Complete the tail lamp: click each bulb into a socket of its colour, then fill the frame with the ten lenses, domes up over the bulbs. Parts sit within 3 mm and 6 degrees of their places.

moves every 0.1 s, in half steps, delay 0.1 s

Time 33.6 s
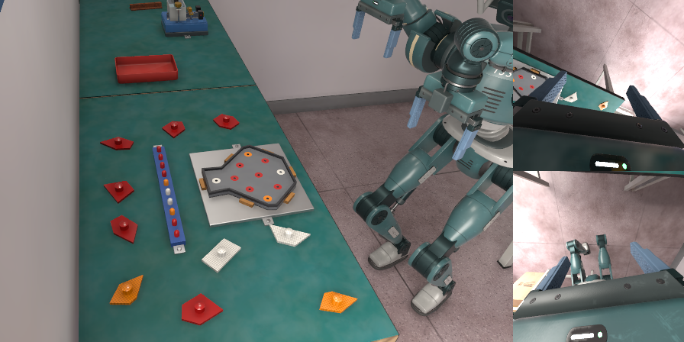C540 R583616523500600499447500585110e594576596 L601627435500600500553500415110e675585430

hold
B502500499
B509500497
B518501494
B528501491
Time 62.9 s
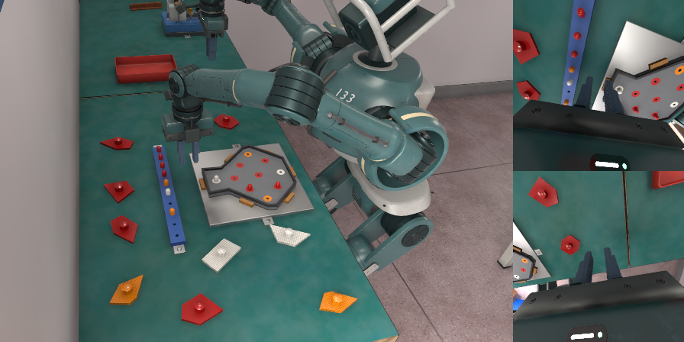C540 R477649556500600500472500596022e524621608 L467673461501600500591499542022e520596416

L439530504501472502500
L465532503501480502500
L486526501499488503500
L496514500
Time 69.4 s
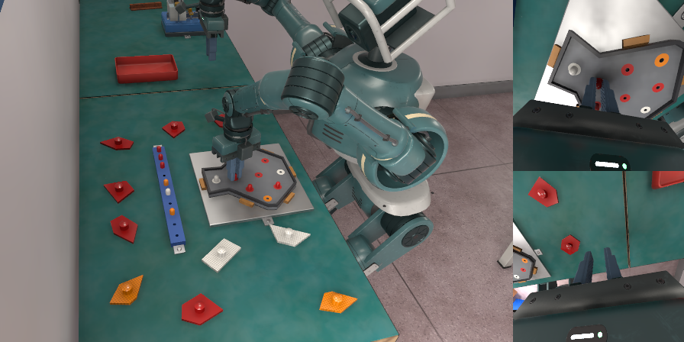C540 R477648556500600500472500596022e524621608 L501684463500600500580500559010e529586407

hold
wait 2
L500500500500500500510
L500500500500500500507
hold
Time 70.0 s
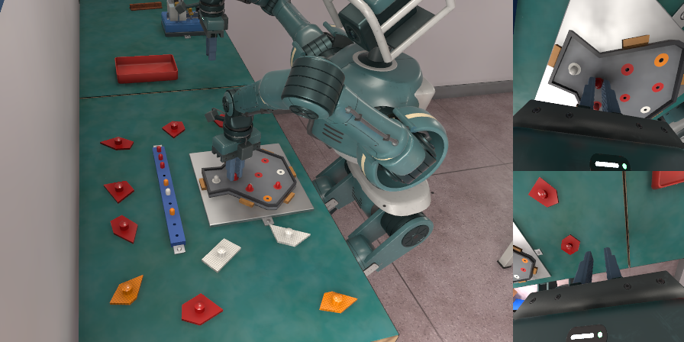C540 R477648556500600500472500596022e524621608 L501683463500600500580500559020e529585407

hold
hold
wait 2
L500482500
L496462500500500500505
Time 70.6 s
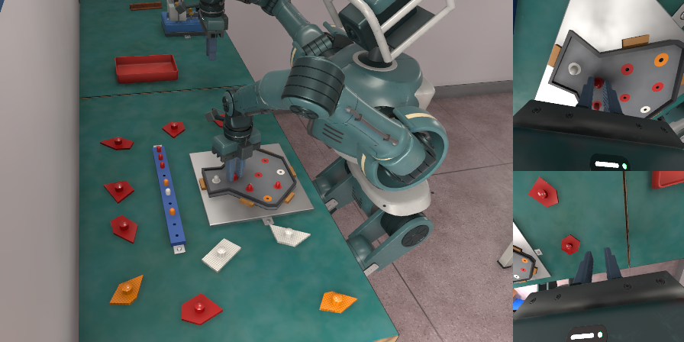C540 R477649556500600500472500596022e524621608 L501683463500600500580500559017e529585407

L476452494
L453454490
L430468485
L416484484
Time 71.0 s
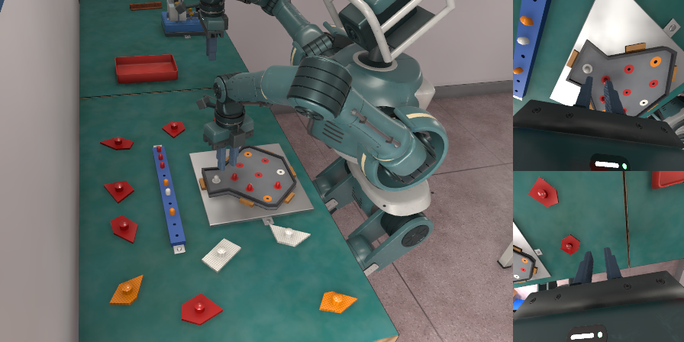C540 R477648556500600500472500596022e524621608 L493673461500600500580500559022e531584405

L409496482
L407500483e469532521
L409504482
L412508483
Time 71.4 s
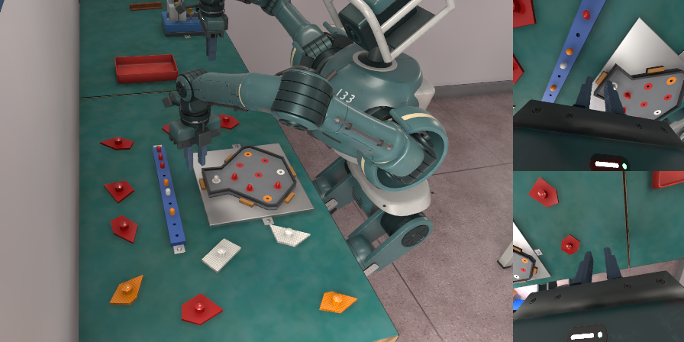C540 R477648556500600500472500596022e524621608 L472672457501600500580499559022e524593408

L425522484
L444532488
L467530492
L486524497
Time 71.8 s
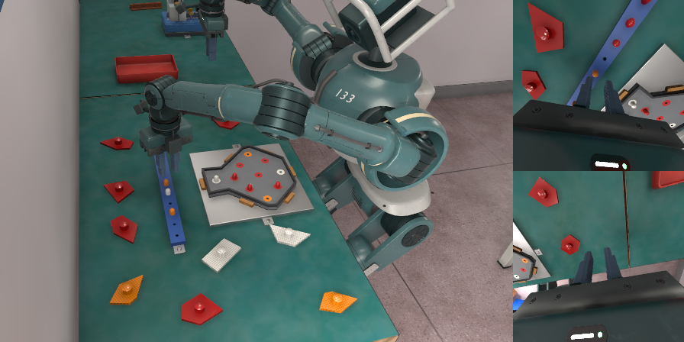C540 R477649556500600500472500596022e524621608 L459678454501600500580499559022e518602412

L496514501
hold
L500500500
hold
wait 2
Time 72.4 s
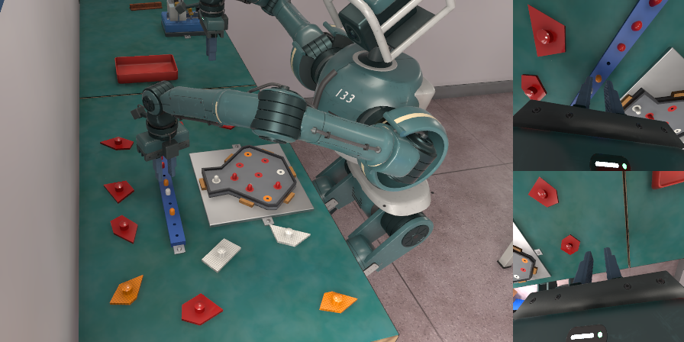C540 R477649556500600500472500596022e524621608 L459680454500600500580500559022e517603412

hold
L500514500
L500528500
L500530500
L500520500
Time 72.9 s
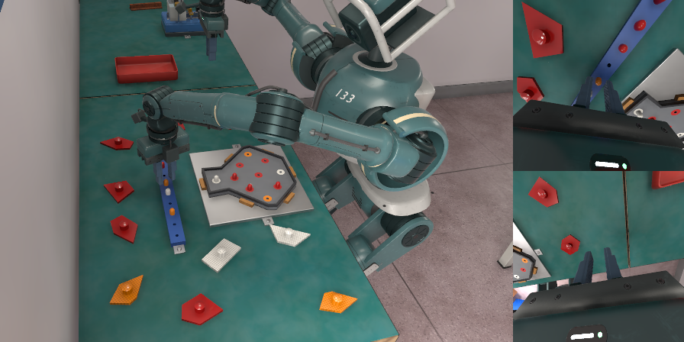C540 R477649556500600500472500596022e524621608 L459684454500600500580500559022e516605412

L502510499
hold
hold
L498500501500500500478
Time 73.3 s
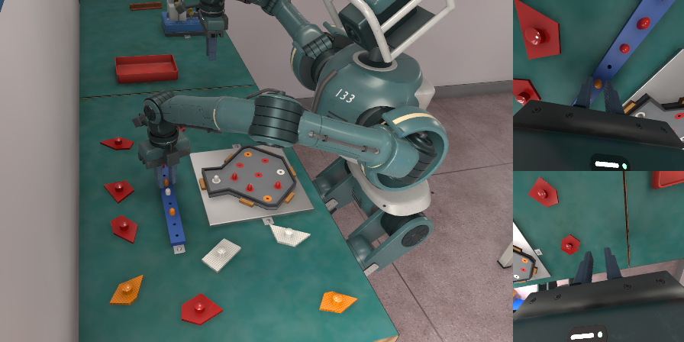C540 R477649556500600500472500596022e524621608 L459685454500600500580500559022e516605412

hold
L500500500
hold
hold
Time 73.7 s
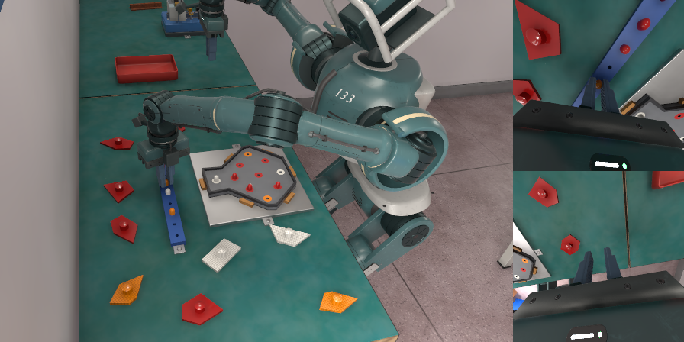C540 R477649556500600500472500596022e524621608 L459685454500600500580500559010e516606412

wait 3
L500478500
L503456503
L524444516
L547446533e522448502
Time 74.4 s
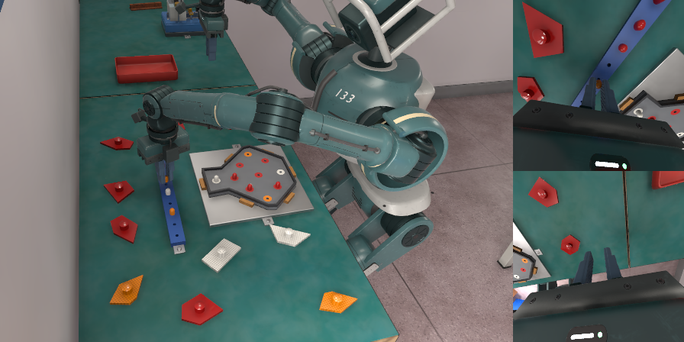C540 R477649556500600500472500596022e524621608 L459679455500600500580500559010e518601412

L568464546e526446505
L580484555
L587496558
L587498558
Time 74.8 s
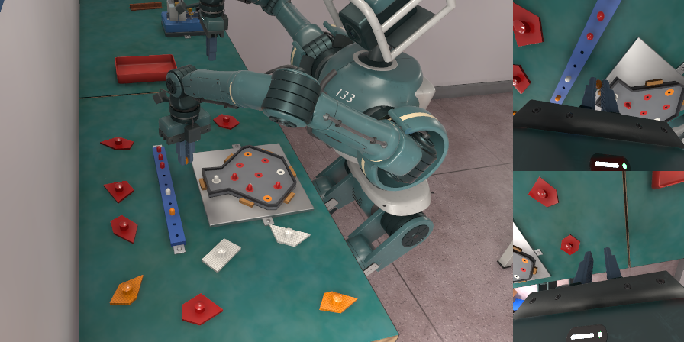C540 R477649556500600500472500596022e524620608 L475673465500600500580500559010e523591413

L585500559
L586502561
L585504559e517468538
L585506557
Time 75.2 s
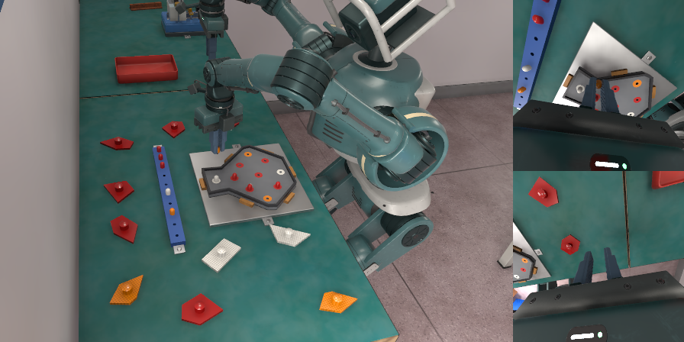C540 R477649556500600500472500596022e524620608 L491673476500600500580500559010e526586417

L573516549500500500500
L558528539
L533530524
L514526509
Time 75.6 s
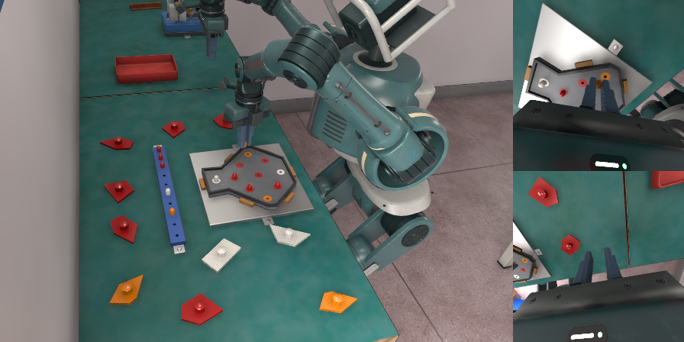C540 R477649556500600500472500596022e524620608 L507676487500600500580500559010e528582426

L503514501
L500506500
hold
hold
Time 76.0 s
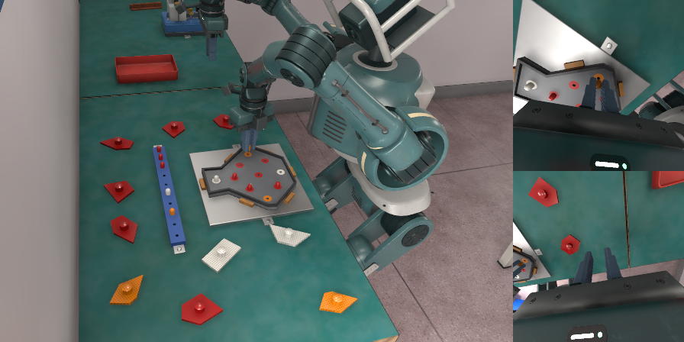C540 R477649556500600500472500596022e524620608 L509680488500600500580500559010e527583428

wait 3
L500504500501500497500
L498508501
L498512501501500497500
L500512500
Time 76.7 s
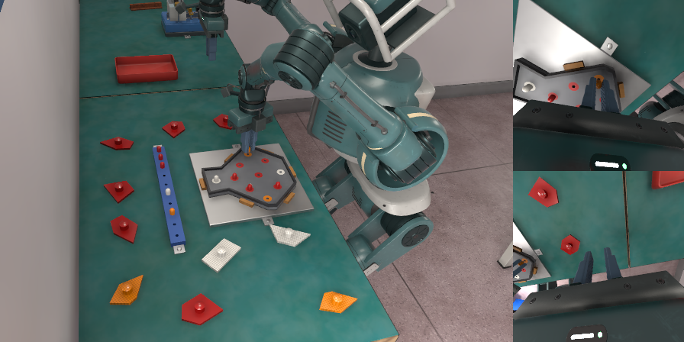C540 R477649556500600500472500596022e524620608 L509681488502600501580498559010e526584428

L502510499
L502510499
L500514500
L500516500
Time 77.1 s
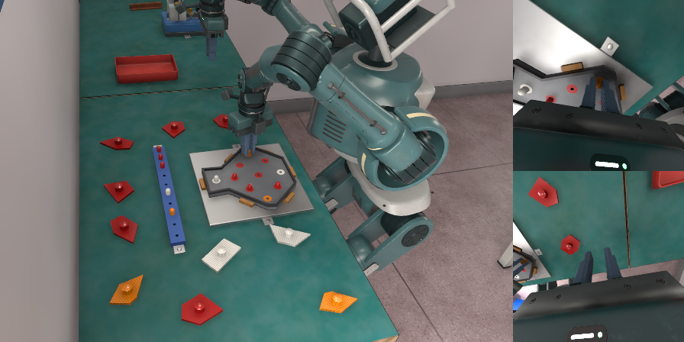C540 R477649556500600500472500596022e524620608 L509683488502600501581498559010e526585428

L500520500
L500526500
hold
hold
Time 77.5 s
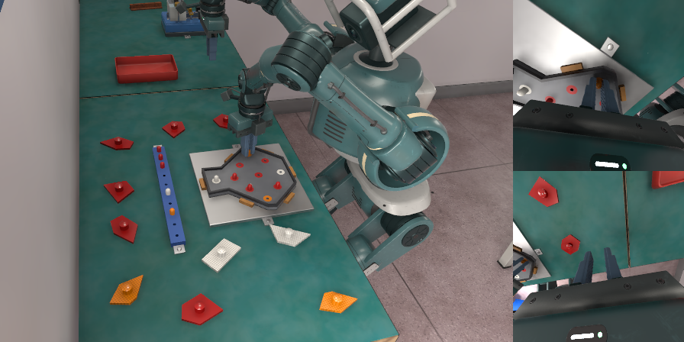C540 R477648556500600500472500596022e524620608 L509684488501600501580498559010e525585428

L500524500
hold
L500522500
L500514500
L500506500
L500500500
L500496500
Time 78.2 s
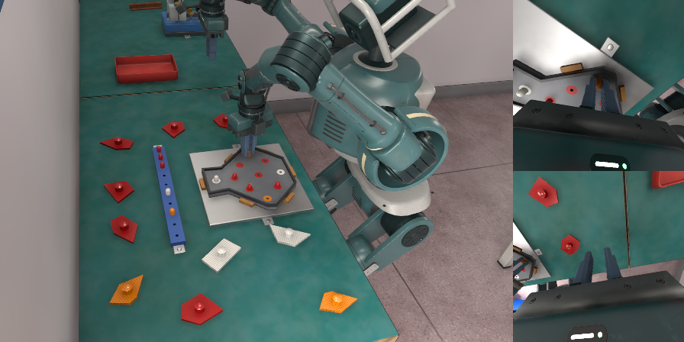C540 R477649556500600500472500596022e524621608 L509684488502600501580498559010e525585428

hold
hold
hold
L500498500500500500510
L500500500500500500507
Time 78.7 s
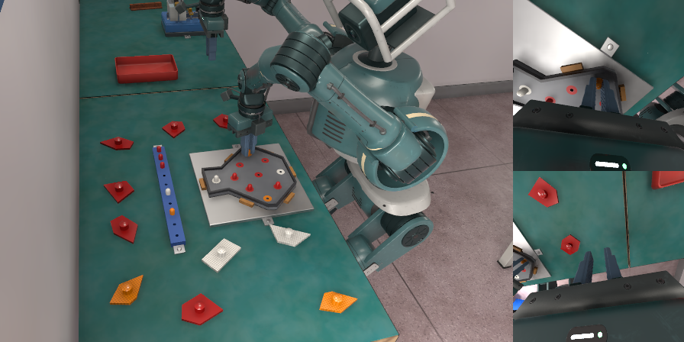C540 R477648556500600500472500596022e524620608 L509683488502600501580498559010e526585428

hold
hold
hold
hold
hold
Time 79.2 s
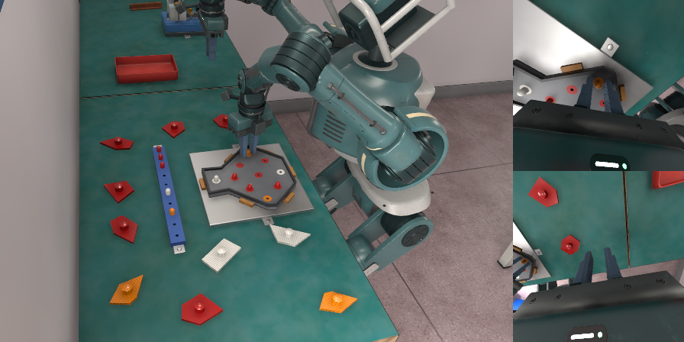C540 R477648556500600500472500596022e524620608 L509683488502600501580498559020e526585428

hold
hold
L500480500
L496460500500500500505
L473450491
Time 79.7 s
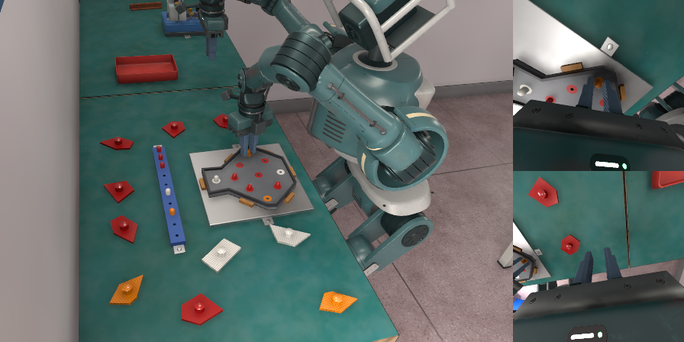C540 R477649556500600500472500596022e524620608 L509681488502600501580498559019e527584427

L445454481
L421470475
L409486471e482524488
L407498470
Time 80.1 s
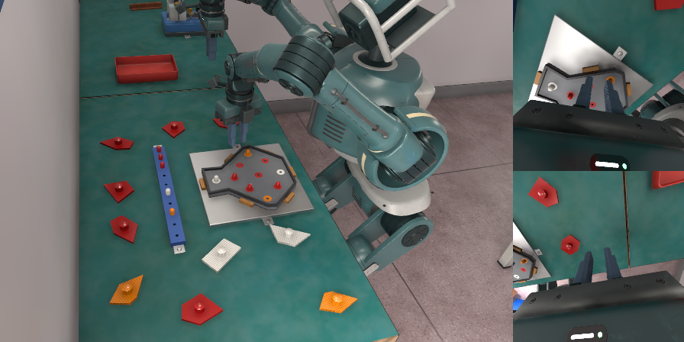C540 R477648556500600500472500596022e524620608 L496673484502600501580498559022e525586422

L406500468
L406500468499500503500
L404500469
L405504471
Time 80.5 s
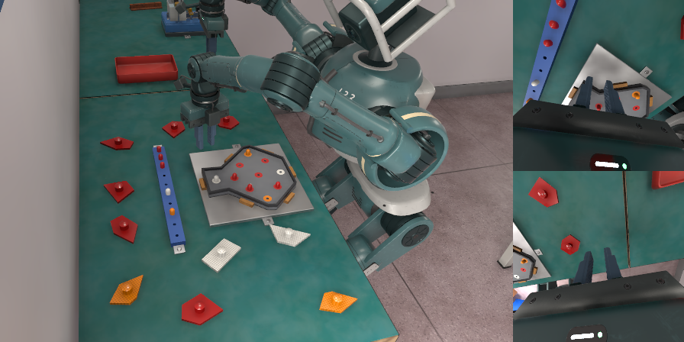C540 R477649556500600500472500596022e524620608 L476672477501600501581499559022e519595422

L407508472
L421518473
L436528480499500503500
L463530489
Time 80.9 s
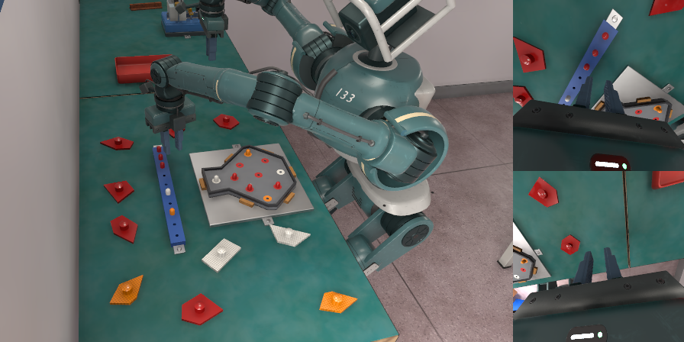C540 R477649556500600500472500596022e524620608 L457675471501600501581499559022e514606426

L486526497
L496514500
hold
hold
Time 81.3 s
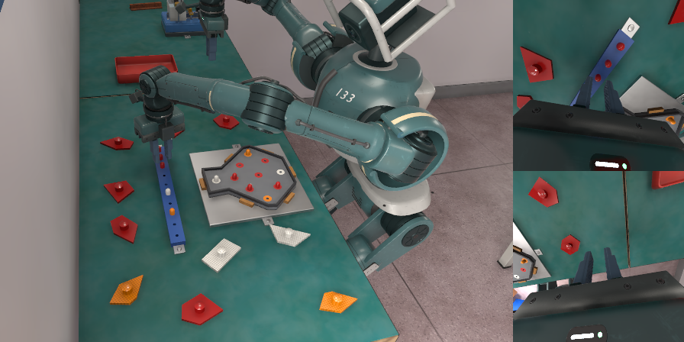C540 R477649556500600500472500596022e524620608 L454680471500600500581500559022e513609427

hold
hold
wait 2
L500514500
L500528500e494520496
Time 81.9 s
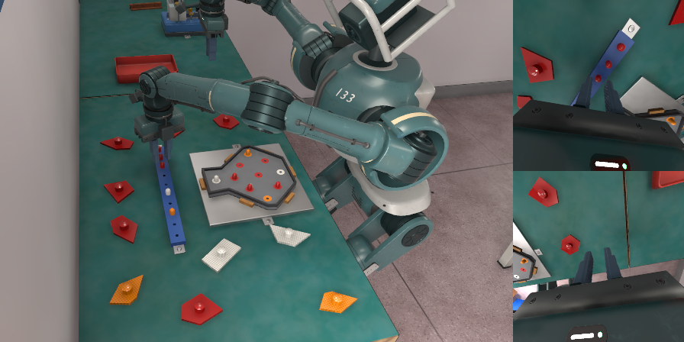C540 R477648556500600500472500596022e524620608 L454680471500600500581500559022e513609427

L500530500e494522496
L500520500e497514497
L500510500
hold
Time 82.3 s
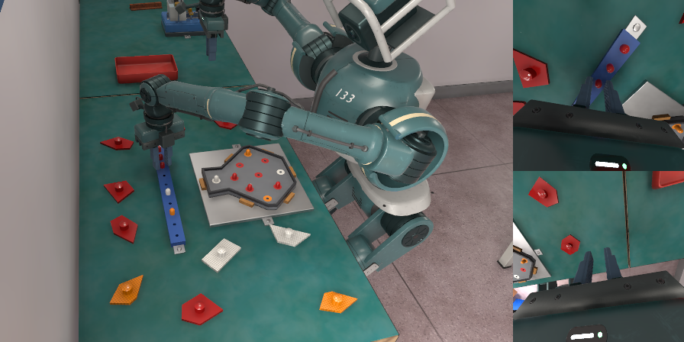C540 R477649556500600500472500596022e524621608 L454685471500600500581500559022e512612426

hold
L500500500500500500478
hold
hold
hold
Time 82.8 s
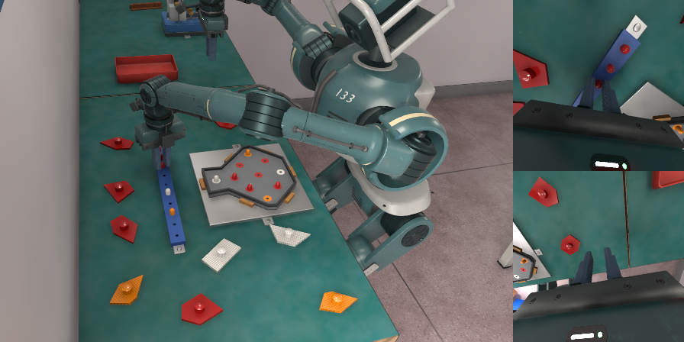C540 R477649556500600500472500596022e524621608 L454685471500600500581500559012e512612426

hold
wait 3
L500478500
L504454500
L529442504
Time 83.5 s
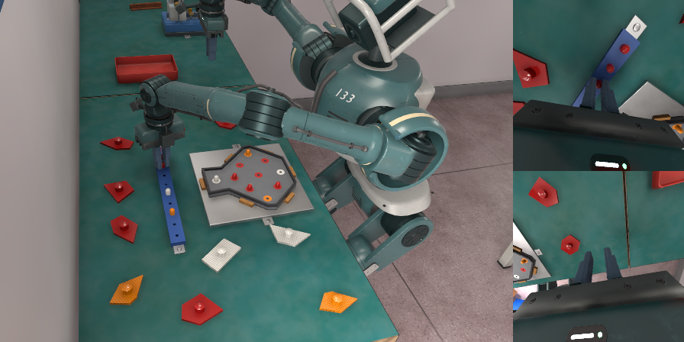C540 R477649556500600500472500596022e524621608 L454682471500600500581500559010e513610426

L559448507
L583464508
L599484511
L608496511
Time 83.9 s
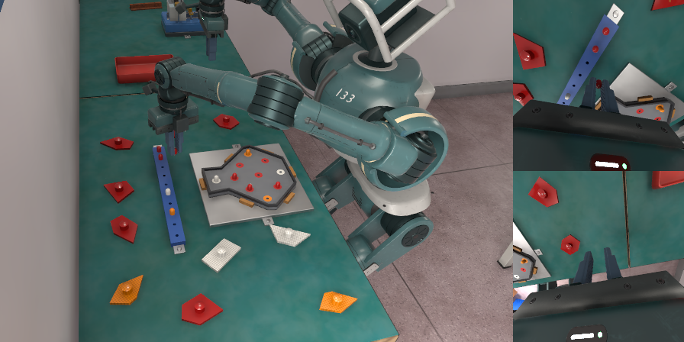C540 R477649556500600500472500596022e524621608 L468673472500600500581500559010e519597418

L608500511e532450477
L608504511
L603508511
L590518510
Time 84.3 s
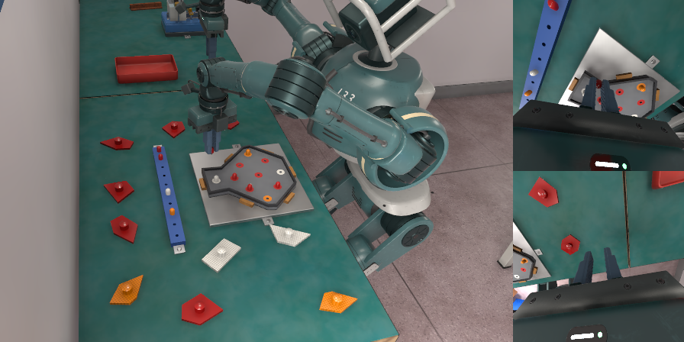C540 R477649556500600500472500596022e524620608 L491673474500600500581500559010e525588413

L571528506
L543532505
L516528502
L503516501
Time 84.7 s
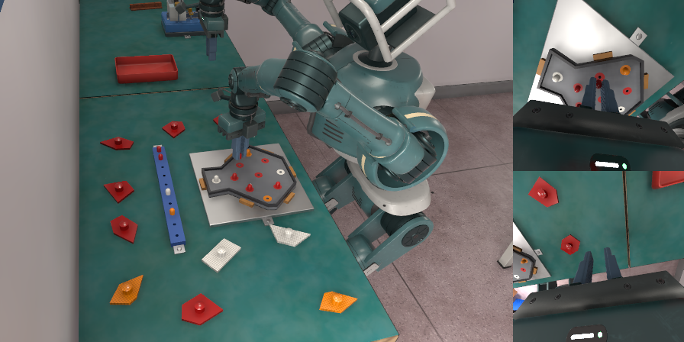C540 R477649556500600500472500596022e524620608 L503678476500600500581500559010e526586414

hold
L500500500
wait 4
L500504500
L498508501
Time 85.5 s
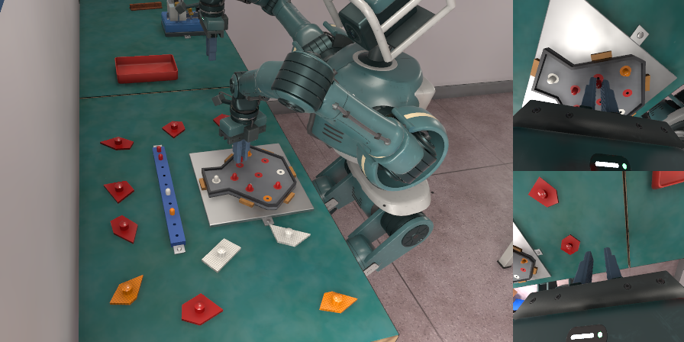C540 R477649556500600500472500596022e524620608 L504680476500600500581499559010e526587414

L498510501
L500510500
L502512499
L500512500
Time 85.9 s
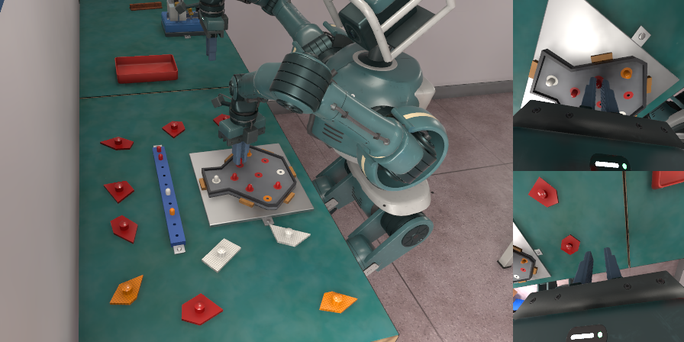C540 R477649556500600500472500596022e524620608 L504682476500600500581499559010e525588415

L500514500
L500516500
L500520500
L500526500
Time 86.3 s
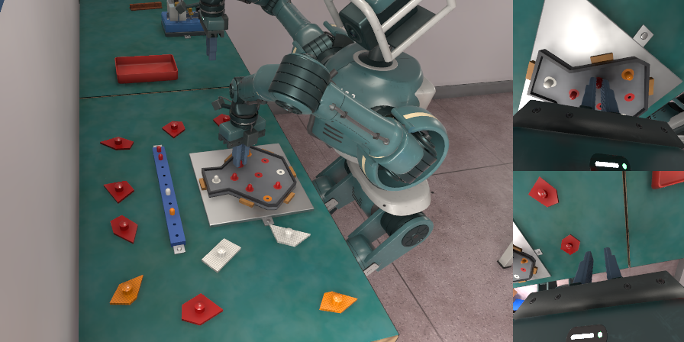C540 R477648556500600500472500596022e524620608 L504683476500600500581500559010e524588415

L500526500
L500526500500500500500
hold
hold
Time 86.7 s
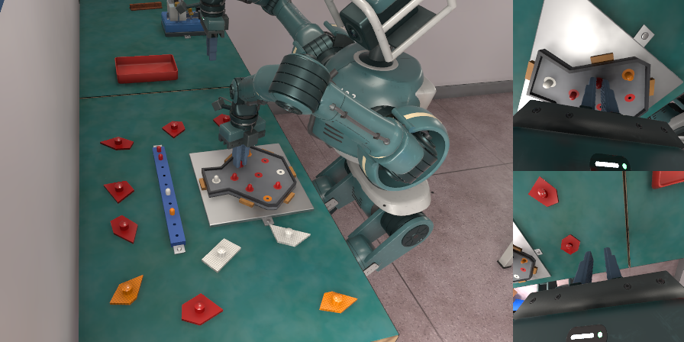C540 R477648556500600500472500596022e524620608 L504684476500600500580500560010e524589415

L500514500
L500506500
L500502500
L500498500
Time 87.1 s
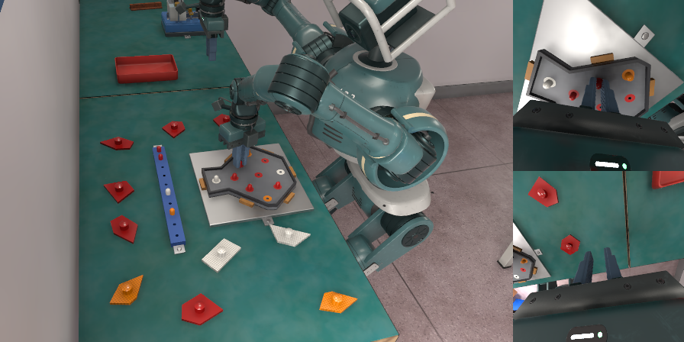C540 R477649556500600500472500596022e524621608 L504684476500600500580500559010e524589415

L500496500
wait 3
L500498500500500500510
L500500500500500500507
hold
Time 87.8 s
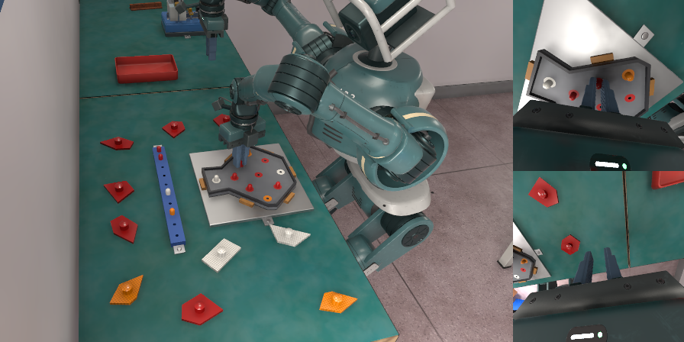C540 R477648556500600500472500596022e524620608 L504684476500600500580500559014e524589415

hold
hold
hold
L500478500
L497456497500498500505
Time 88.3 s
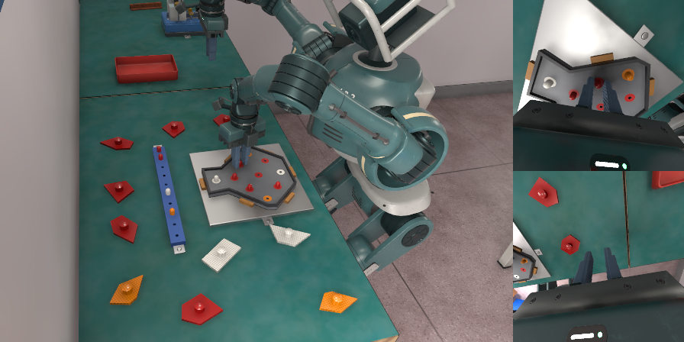C540 R477649556500600500472500596022e524620608 L504682476500600500581500559017e525588414

L473448481500482500500e521480483
L446454461500466500500e517486478
L426470448500458500500e508500476
L414488439500454500500e496512480
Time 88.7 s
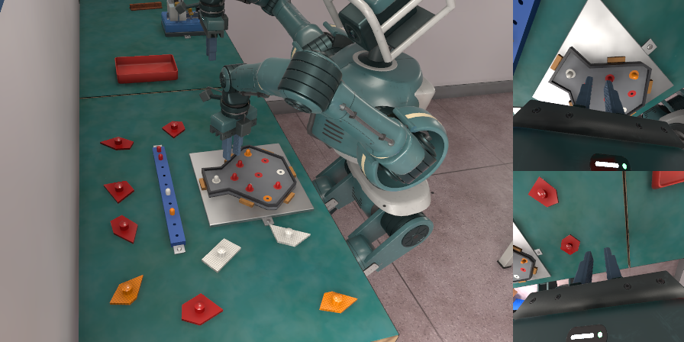C540 R477648556500600500472500596022e524620608 L494672469500600500567500575022e528585410

L411500438499452498500
L411500438500452500500
L413502437500452500500
L414506439498452501500
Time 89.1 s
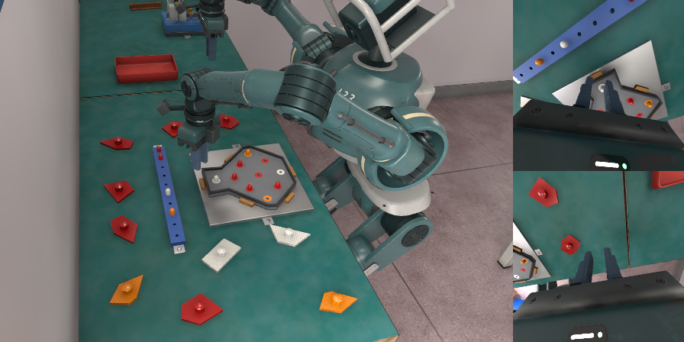C540 R477648556500600500472500596022e524620608 L474672455501600501536499593022e525591407

L426518448498458501500
L441528459499464503500
L464532473499474503500e483534496
L486528491501484502500e489526494
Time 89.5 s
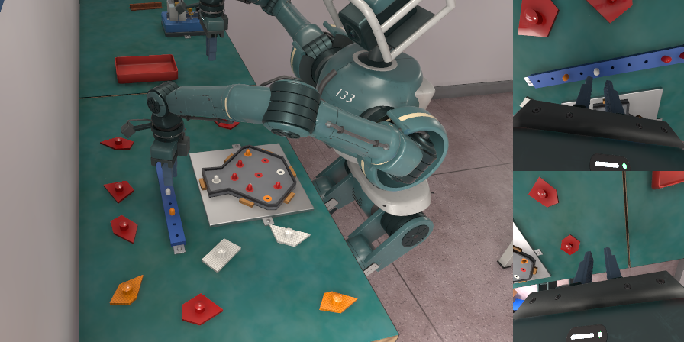C540 R477649556500600500472500596022e524621608 L461678446500600500510500600022e521598407

L497516499e494514496
Le497504499
L501500502
hold
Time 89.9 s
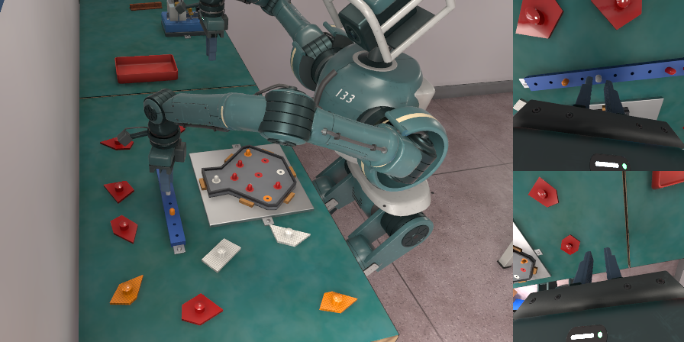C540 R477648556500600500472500596022e524621608 L461680446500600500506500600022e520600406

hold
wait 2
L500514500
L500526500
L500528500
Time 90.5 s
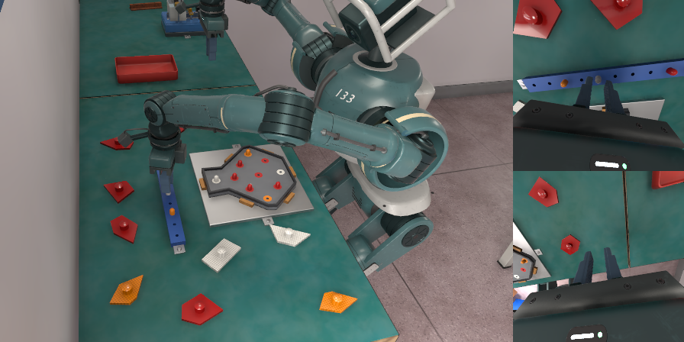C540 R477649556500600500472500596022e524621608 L461682446500600500507500600022e520601406

L500520500
L500512500
hold
hold
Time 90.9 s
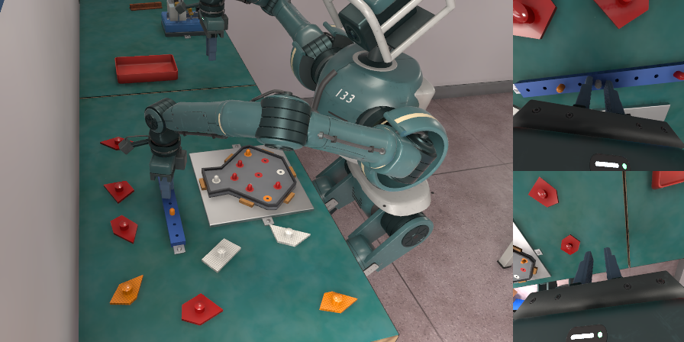C540 R477649556500600500472500596022e524621608 L461685446500600500507500600022e519602406

L500500500500500500478
hold
hold
hold
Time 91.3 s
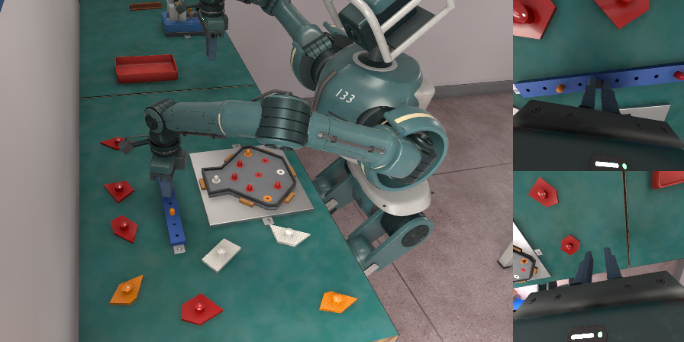C540 R477649556500600500472500596022e524621608 L461685446500600500507500600011e519602406

hold
hold
L500476500
L505454502
L528442511
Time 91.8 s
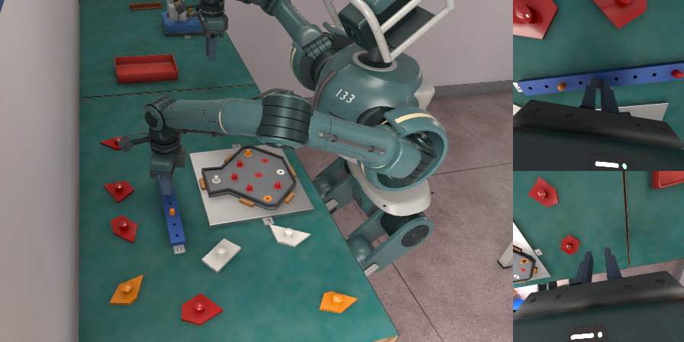C540 R477649556500600500472500596022e524621608 L461680446500600500507500600010e520600406

L556448521
L578466529
L596484535
L600496536499500498500e533454498
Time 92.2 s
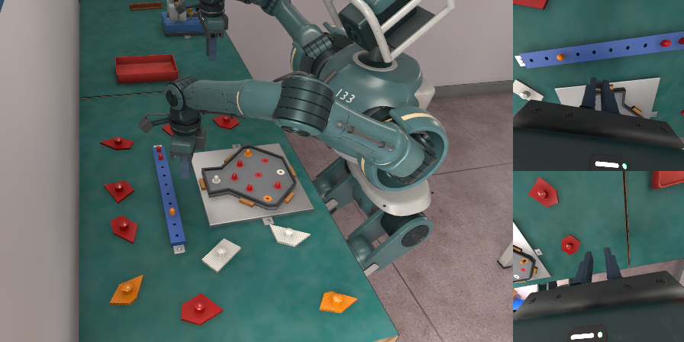C540 R477649556500600500472500596022e524621608 L474673451499600500507500600010e526592404

L600500536e532456505
L601502538
L601500538
L601500538
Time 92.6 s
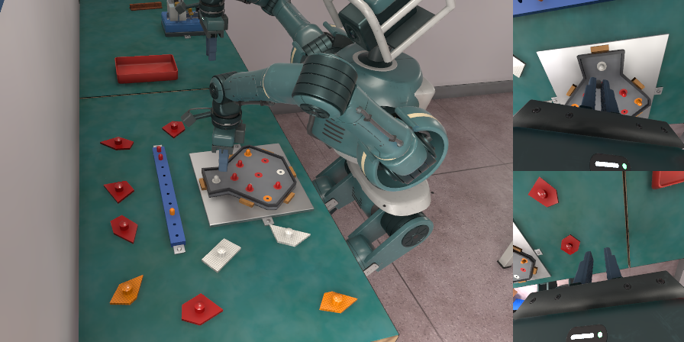C540 R477649556500600500472500596022e524621608 L499673460500600500507500600010e534581405

L601500538
L601502538
L598506537
L585518531500500500500e517472543
